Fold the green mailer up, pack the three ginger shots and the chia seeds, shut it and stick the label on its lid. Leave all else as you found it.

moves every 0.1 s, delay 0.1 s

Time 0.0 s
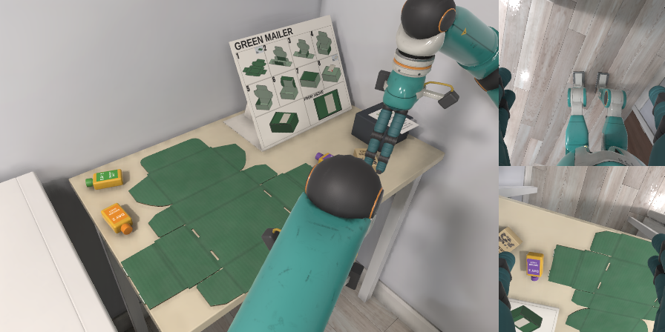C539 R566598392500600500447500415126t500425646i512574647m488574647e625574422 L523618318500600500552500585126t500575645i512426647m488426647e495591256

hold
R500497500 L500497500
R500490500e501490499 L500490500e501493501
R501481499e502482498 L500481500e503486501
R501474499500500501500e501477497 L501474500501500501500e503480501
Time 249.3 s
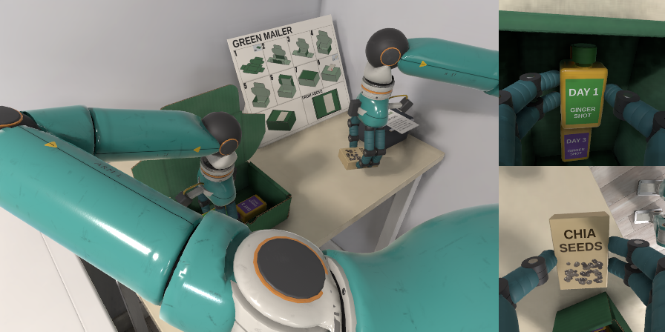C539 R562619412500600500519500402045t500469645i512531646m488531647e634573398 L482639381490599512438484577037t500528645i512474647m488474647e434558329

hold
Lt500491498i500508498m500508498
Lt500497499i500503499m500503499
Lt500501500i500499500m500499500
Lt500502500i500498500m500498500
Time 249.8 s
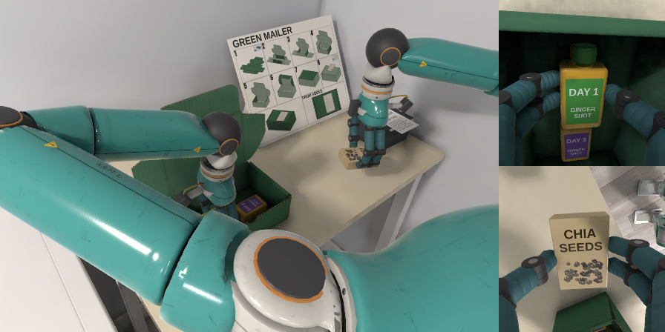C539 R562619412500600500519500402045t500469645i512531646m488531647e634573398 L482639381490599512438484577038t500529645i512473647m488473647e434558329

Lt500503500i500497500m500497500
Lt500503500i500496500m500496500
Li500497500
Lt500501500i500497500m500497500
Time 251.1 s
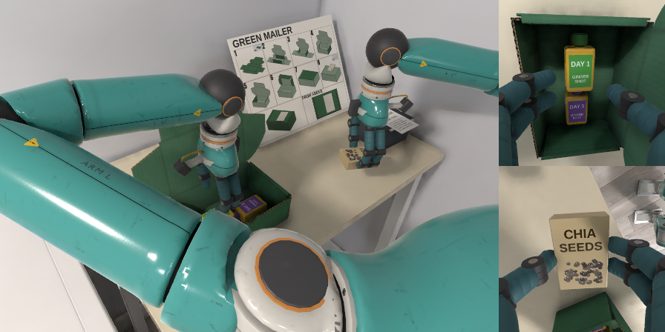C539 R562619412500600500519500402045t500469645i512531646m488531647e634573398 L484619380491599512441485580048t500533645i512468647m488468647e434552325

L510464504495516497500e506487503
L509467504495515497500
L506480503497509499500
L502493501499503500500
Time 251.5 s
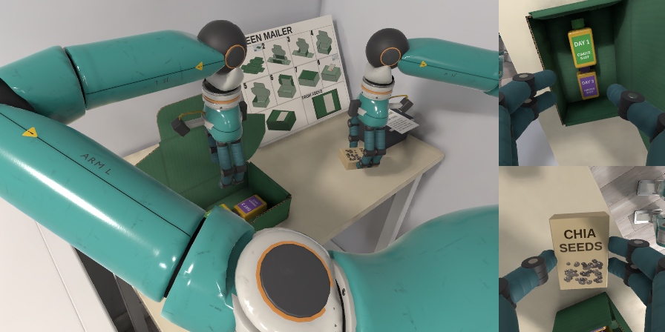C539 R562619412500600500519500402045t500469645i512531646m488531647e634573398 L488604382497600507459493591048t500533645i512468647m488468647e436547326

L500500500
hold
B500500501
B500500508
B500500521
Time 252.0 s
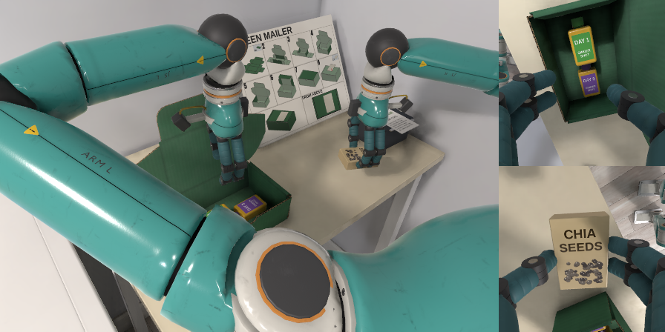C539 R562619412500600500519500402045t500469645i512531646m488531647e634573398 L488604382497600506460493591048t500533645i512468647m488468647e436546326

B500500537
B500500550
B500500560
B500500567
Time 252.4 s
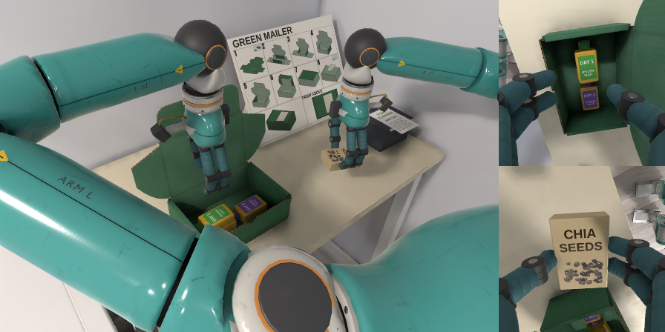C539 R550619411500600500528500404045t500469645i512531646m488531647e622573404 L479604373496600506451493587048t500533645i512468647m488468647e433546313

B500500572
B500500572
B500500568
B500500561
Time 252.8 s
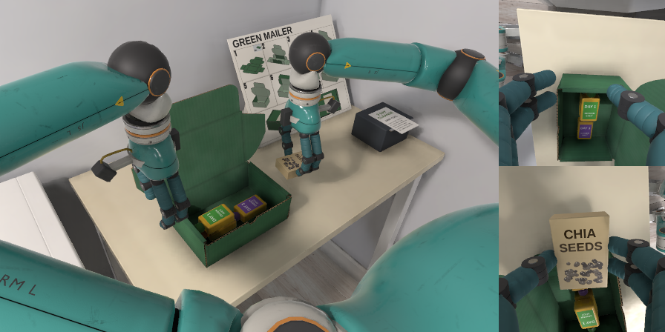C539 R523619404500600500548500412045t500469645i512531646m488531647e596573413 L463604352495600505434493575048t500533645i512468647m488468647e430546284

B500500551
B500500539
B500500525
B500500510
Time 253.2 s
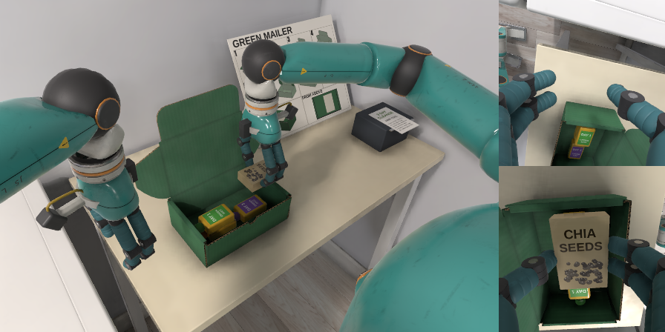C539 R505619396500600500562500421045t500469645i512531646m488531647e575573416 L454604335495600504423493563048t500533645i512468647m488468647e432546262

hold
hold
R499515503 B500500501
R498529506500501500500
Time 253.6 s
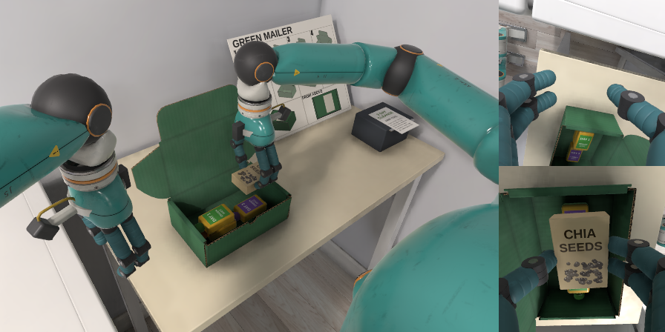C539 R503619395500600500563500422045t500469645i512531646m488531647e573573416 L453604333495600504422493562048t500533645i512468647m488468647e433546260

R499536506
R498533505500501501500
R499525503
R500517501
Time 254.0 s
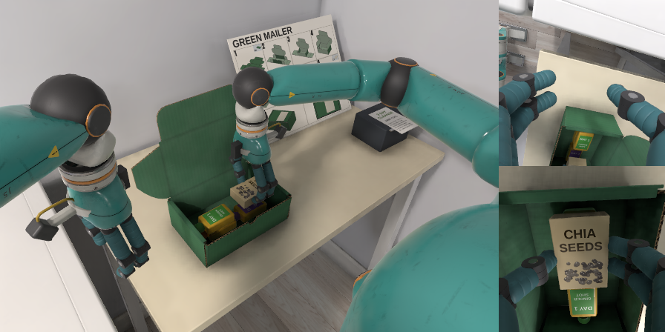C539 R502633397500600500562500422045t500469645i512531646m488531647e574580416 L453604333494600504421493561048t500533645i512468647m488468647e433546259

R500513500500500500500
R500513500
R499508500
R500505500i500491499
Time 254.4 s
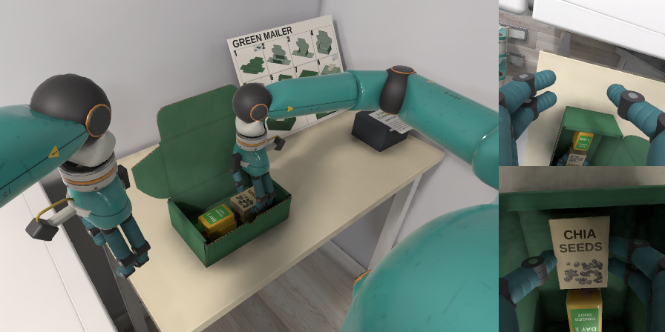C539 R502639397500600500562500422045t500469645i512530646m488531647e574583416 L453604332494600504421493561048t500533645i512468647m488468647e433546259

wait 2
Rt500507498i500495499m500494499
Rt500499500i500499500m500499500
Rt500498500i500501500m500501500
Rt500497500i500503500m500503500
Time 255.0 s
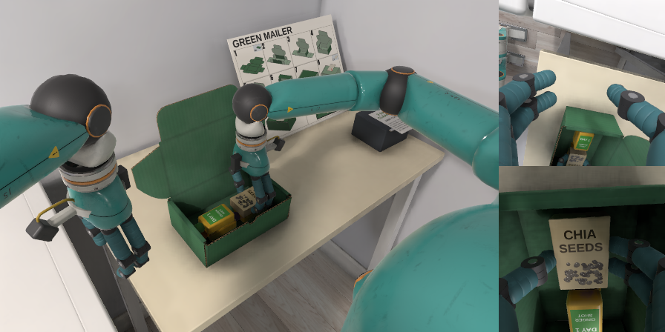C539 R502640397500600500562500422046t500468645i512531646m488531647e574584416 L453604332494600504421493561048t500533645i512468647m488468647e433546259

Rt500497500i500504500m500504500
Rt500497500i500504500m500504500
Rt500497500
hold
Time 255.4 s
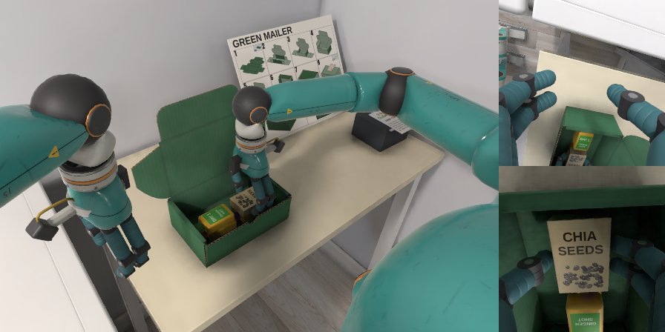C539 R502641397500600500562500422053t500464645i512535646m488535647e574584416 L453604333494600504421493561048t500533645i512468647m488468647e433546259

hold
hold
R501483498
R503467496
R505461494
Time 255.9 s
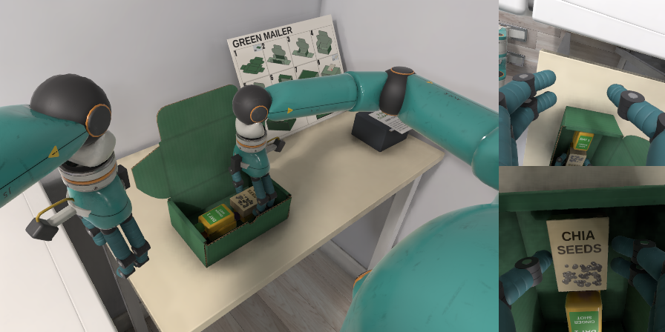C539 R502638397500600500562500422056t500462645i512536646m488536647e574583416 L453604333494600504421493561048t500533645i512468647m488468647e433546259

R506465493
R503478495
R501493499
hold
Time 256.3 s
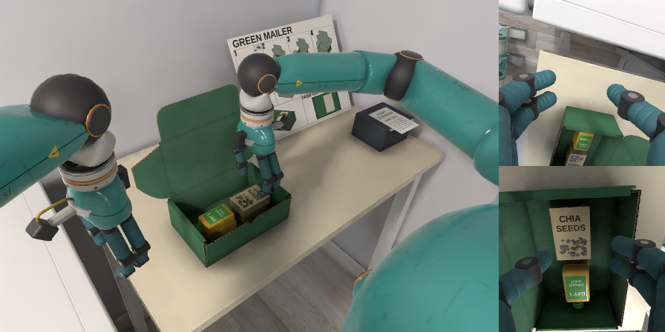C539 R504624394499600500562501422056t500462645i512536646m488536647e574576417 L453604332494600504421493561048t500533645i512468647m488468647e433546259

hold
R514486509500501504500t500508500i500492500m500492500 L504496514504504498500t500496501i500505500m500505500
R528473518500501508500t500512500i500488500m500488500 L509491528509508496500
R534468522499501511500t500512500i500488500m500488500 L512489534510509496500t500496500i500505500m500505500
